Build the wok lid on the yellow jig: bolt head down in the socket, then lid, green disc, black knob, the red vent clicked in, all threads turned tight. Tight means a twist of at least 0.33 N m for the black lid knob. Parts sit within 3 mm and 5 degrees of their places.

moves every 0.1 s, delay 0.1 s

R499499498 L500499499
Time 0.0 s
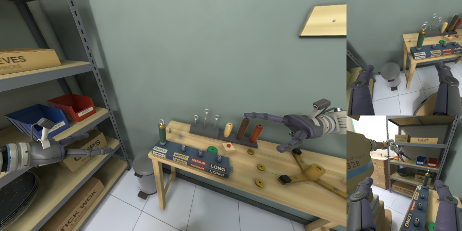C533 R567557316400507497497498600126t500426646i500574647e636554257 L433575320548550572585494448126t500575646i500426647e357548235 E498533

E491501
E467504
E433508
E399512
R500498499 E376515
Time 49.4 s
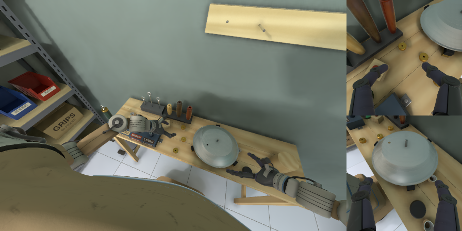C553 R580645287464571561586500551126t500425646i500574647e618586192 L494650338558573536554498416070t500544647i500458647e408603278 E521553

L468505513500479501500t500495499i500507499
L469504514500480501500t500497499i500496500e494500486
L468504514500480501500
L469504514500480501500t500501500
L472504513500481501500
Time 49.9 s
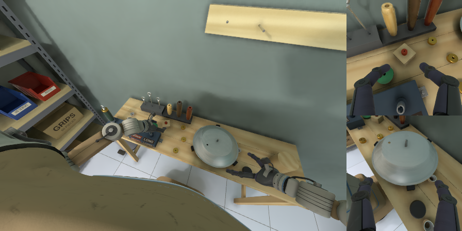C553 R580645287464571561586500551126t500425646i500574647e618586192 L477653347540575553581498441063t500541646i500461646e405603270 E521553

L475503511500484501500
L481502508500488501500
L488501504500493501500
L495500501500497501500
L498499500
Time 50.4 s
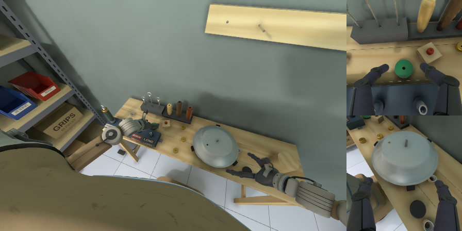C553 R580645287464571561586500551126t500425646i500574647e618586192 L465655352525575561593499463065t500541646i500460647e405604266 E521553

hold
hold
L500503501499499500500
L501508502498499501500
L502515503496500502500
L502518504495500502500e510502512
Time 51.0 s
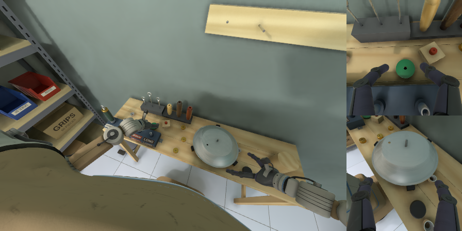C553 R580645287464571561586500551126t500425646i500574647e618586192 L465657353523577560593500464065t500541646i500460647e407605267 E521553

L502517503496500501500
L500512501497500501500
L500510499
L499508500
L500507500
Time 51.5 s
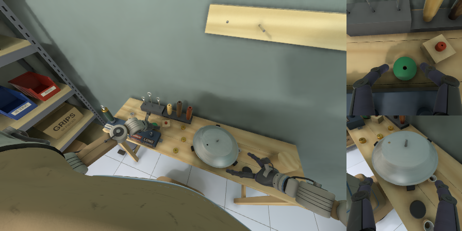C553 R580645287464571561586500551126t500425646i500574647e618586192 L466666354521581555593500464065t500541646i500460647e411606271 E521553

L500506499
hold
hold
Lt500495500i500505500
hold
hold
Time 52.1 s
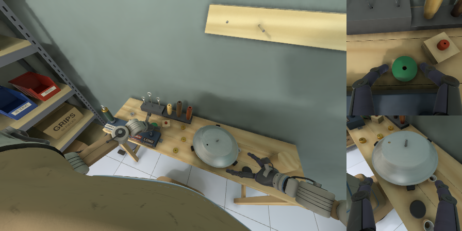C553 R580645288464571561586500551126t500425646i500574647e618586192 L466668355521580555593500464065t500540646i500459646e411606271 E521553

Lt500495500
Lt500495500
Lt500495500i500505500
Lt500495500i500500501
Lt500495500
Lt500495500
L498503499t500495500
Lt500495500
Lt500495500
Lt500494500
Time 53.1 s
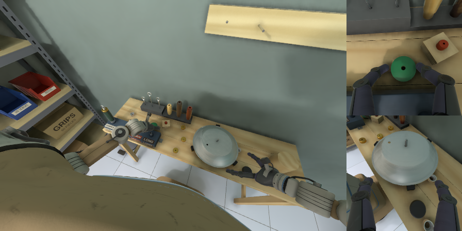C553 R580645288464571561586500551126t500425646i500574647e618586192 L466668355521580555593500464057t500533646i500460646e411606271 E521553

hold
Lt500494500
Lt500494499
Lt500494499
Lt500494499
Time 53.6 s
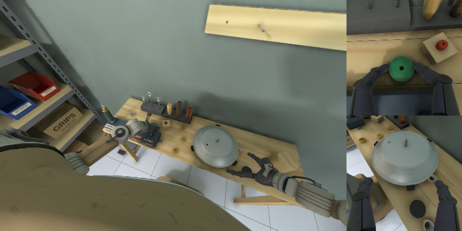C553 R580645288464571561586500551126t500425646i500574647e618586192 L466667355522580555593500464052t500528647i500459647e411606271 E521553

Lt500498500i500503500
Lt500495499i500508500
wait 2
L498497499t500495499
L499490498
L505478497500504500500i500507499
L511469494500508500500e497499502
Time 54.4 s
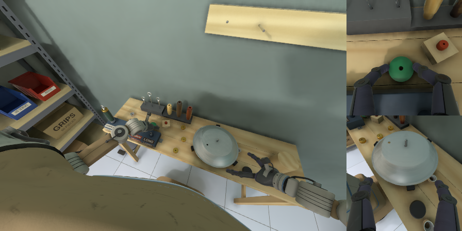C553 R580645287464571561586500551126t500425646i500574647e618586192 L466666354521581555593500464048t500526646i500461647e411606271 E521553

L518459492500512499500e502500506
L525453491500515499500
L531454488500518500500
L537459486500519500500
L543470483500519500500
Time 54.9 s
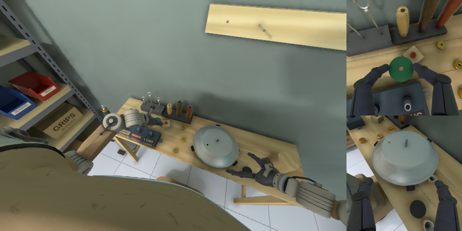C553 R580645287464571561586500551126t500425646i500574647e618586192 L477646350533580549583500444048t500526646i500461647e416606274 E521553

L549479481500519500500e537498525
L552490480499518500500e531496520
L553496480499517500500
L554498479499517500500
L554499479500517500500
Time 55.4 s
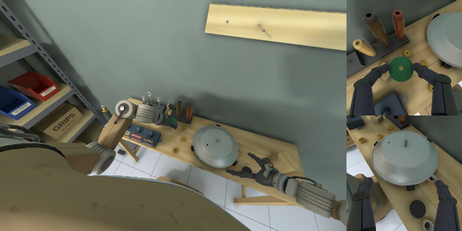C553 R580645287464571561586500551126t500425646i500574647e618586192 L499637341546580538564500423048t500526646i500461647e433606283 E521553

L553499479500517499500
L552500479500517499500
L553501480500517499500
L553502480500517499500
L552503480500516499500e529485515
